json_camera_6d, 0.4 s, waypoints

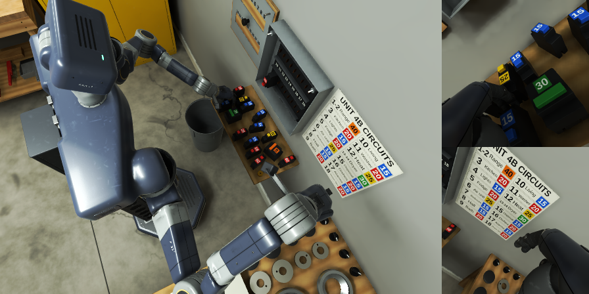R 208 147 652, -3 39 92, 90 -40 20, 96, tips 15 -12 123, 24 105 124, 6 106 125, -10 40 66, -21 39 60. L 21 -216 1275, -3 39 92, -90 40 -20, 70, tips 15 -4 124, 24 -88 125, 6 -88 125, -10 -42 57, -21 -41 52. Base. Camera 1989, 3 -39 -92
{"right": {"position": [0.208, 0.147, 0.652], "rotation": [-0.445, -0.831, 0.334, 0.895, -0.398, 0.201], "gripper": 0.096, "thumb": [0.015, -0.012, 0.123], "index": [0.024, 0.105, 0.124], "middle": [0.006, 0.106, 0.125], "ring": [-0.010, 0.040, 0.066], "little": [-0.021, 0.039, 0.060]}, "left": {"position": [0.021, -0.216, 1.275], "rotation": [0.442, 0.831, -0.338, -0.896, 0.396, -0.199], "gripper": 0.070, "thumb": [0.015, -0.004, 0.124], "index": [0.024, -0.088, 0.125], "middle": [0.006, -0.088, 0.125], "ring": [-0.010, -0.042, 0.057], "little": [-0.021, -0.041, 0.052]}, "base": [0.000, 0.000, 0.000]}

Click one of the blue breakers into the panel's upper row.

{"right": {"position": [0.209, 0.147, 0.652], "rotation": [-0.445, -0.831, 0.334, 0.895, -0.398, 0.202], "gripper": 0.096, "thumb": [0.015, -0.012, 0.123], "index": [0.023, 0.106, 0.124], "middle": [0.006, 0.106, 0.125], "ring": [-0.010, 0.040, 0.066], "little": [-0.021, 0.039, 0.060]}, "left": {"position": [0.023, -0.223, 1.262], "rotation": [0.442, 0.831, -0.337, -0.897, 0.418, -0.146], "gripper": 0.053, "thumb": [0.022, -0.071, 0.098], "index": [0.021, -0.052, 0.118], "middle": [0.006, -0.055, 0.116], "ring": [-0.010, -0.043, 0.056], "little": [-0.022, -0.042, 0.051]}, "base": [0.000, 0.000, 0.000]}
